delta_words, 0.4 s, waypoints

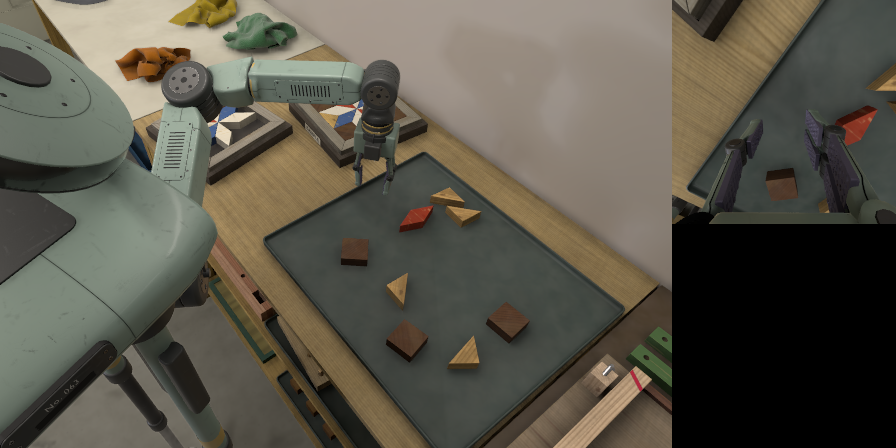R 78 799 813, -1 100 0, 97 1 -26, 51. Base. Camera 882, 0 76 65, 100 1 0

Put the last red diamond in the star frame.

R right 88 down 9 near 51 cw 15 B500500500
